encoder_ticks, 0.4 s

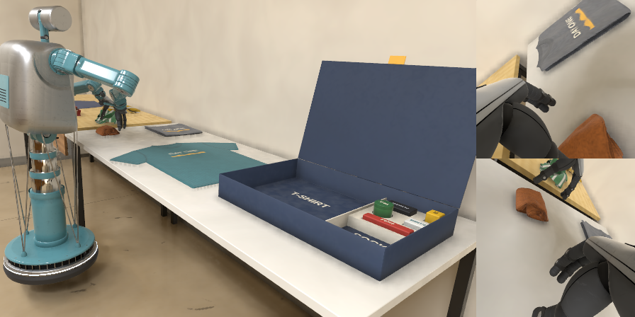R joints 70 63 -96 133 38 -46 38, 356 -160 98, 0 0 -100, 68 73 0, 49, tips 15 15 124, 21 79 125, 4 78 125. L joints 52 32 -68 118 23 -98 79, 440 114 104, -8 -1 -100, -98 -16 8, 96, tips 15 12 123, 21 -105 124, 4 -106 125. Torso joints 343. Base. Camera -680 -1990 506, 71 65 -27, 68 -73 5
2840,2767,950,3563,2483,1528,2483,49,15,15,124,21,79,125,4,78,125,2636,2407,1271,3392,2307,937,2943,96,15,12,123,21,-105,124,4,-106,125,343,0,0,2048

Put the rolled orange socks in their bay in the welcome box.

2840,2767,950,3563,2483,1528,2483,49,15,15,124,21,79,125,4,78,125,2622,2414,1245,3436,2236,924,2971,96,15,12,123,21,-105,125,4,-106,125,343,0,0,2048
